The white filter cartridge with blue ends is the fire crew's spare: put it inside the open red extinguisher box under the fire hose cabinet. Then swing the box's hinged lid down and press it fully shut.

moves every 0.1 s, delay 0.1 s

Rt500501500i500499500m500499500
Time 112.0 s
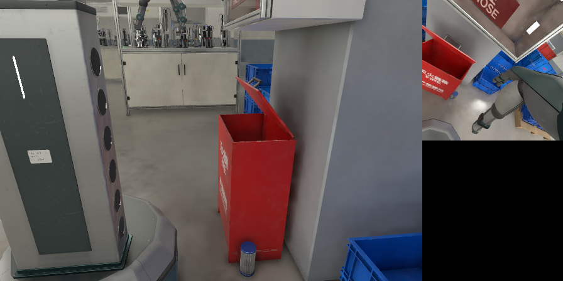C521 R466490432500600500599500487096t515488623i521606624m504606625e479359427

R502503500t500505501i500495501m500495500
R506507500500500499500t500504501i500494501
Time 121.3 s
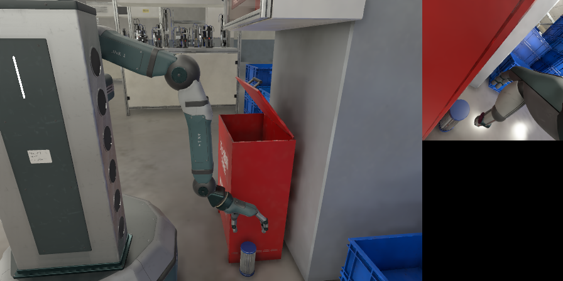C521 R532655432521598505597480485083t515498624i521596625m504596625e479523431

R500518500e500518500
R500519500e500519500
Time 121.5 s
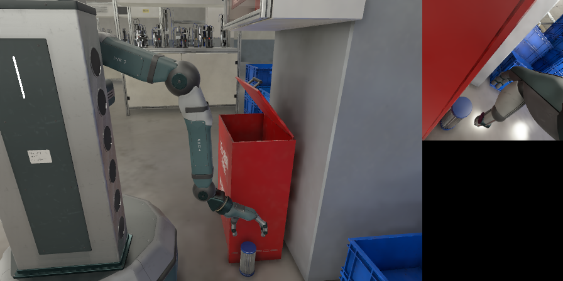C521 R532658432521598505597480485083t515498624i521596625m504596625e479527431

R500519500e500520500
R500518499e500518500
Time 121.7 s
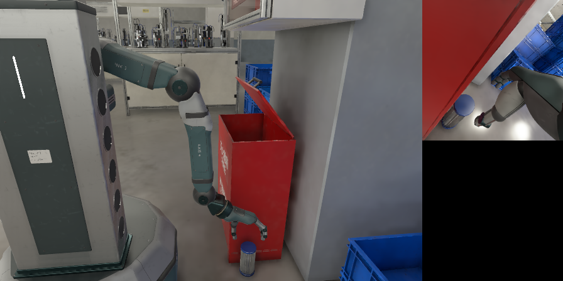C521 R532663432521598505597480485083t515498624i521596625m504596625e479531431

R500515499e501515500
R500509500e502509500
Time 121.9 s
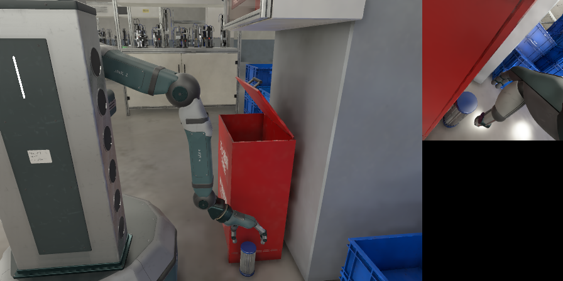C521 R532666432521598505597480485083t515497624i521596625m504596625e479535431

hold
hold
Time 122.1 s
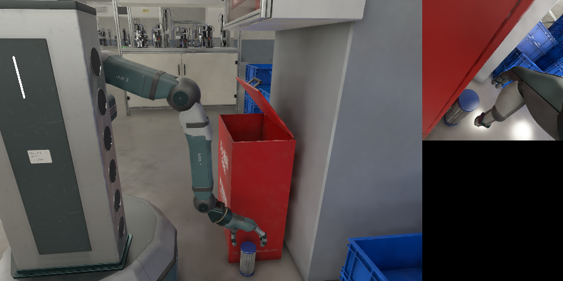C521 R532668432521598505597480485083t515498624i521596625m504596625e480535431

hold
hold
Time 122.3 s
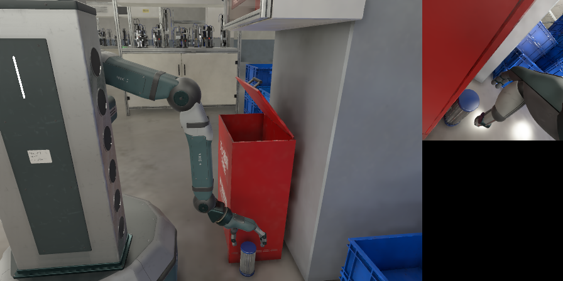C521 R532668432521598505597480485083t515498624i521596625m504596625e480535431

hold
R502504504500499501500
R503509509501499503500
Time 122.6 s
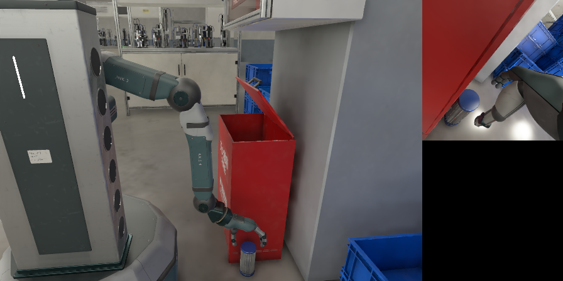C521 R532668432521598505597480485083t515497624i521596625m504596625e480536432

R503516513501498505500
R503521513501498505500t500501500i500499500
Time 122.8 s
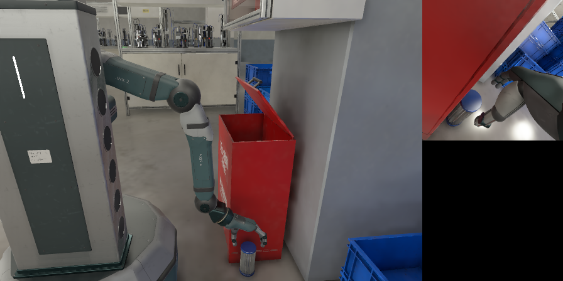C521 R533670435518598506597483486083t515498624i521596625m504596625e479538433

R502524511501498504500t500507501i500495501m500498500
R501525509500499503500t500505500i500495500m500495500
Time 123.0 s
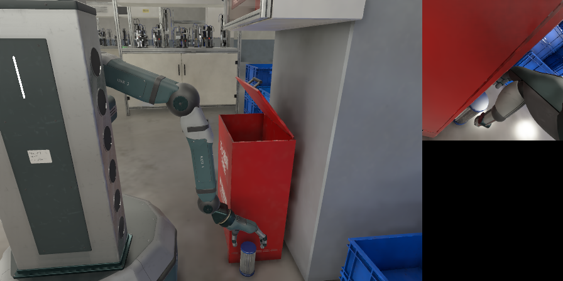C521 R534676437514599507598487487083t515498624i521596625m504596625e477543435

R501522506500499502500t500504500i500495500
R500516503t500502500i500499500m500499500
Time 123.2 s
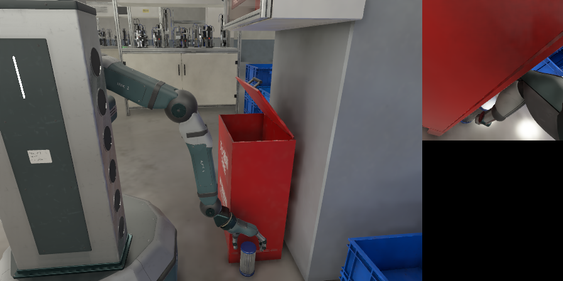C521 R534681439512599507599489488075t515503625i521592626m504593625e475548436

R500508501t500515500i500491500m500495500
R500503500t500505500i500497500m500498500
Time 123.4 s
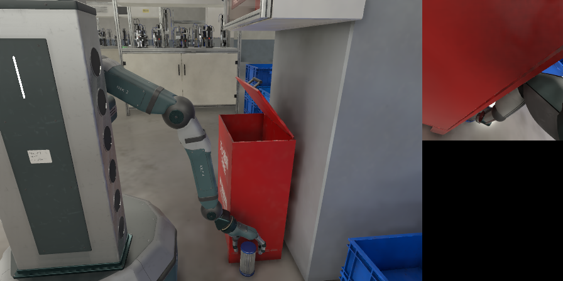C521 R534684440512599507599489488073t515503625i521591626m504592625e474551436

Rt500512500i500492500m500495500
Rt500501500m500495500
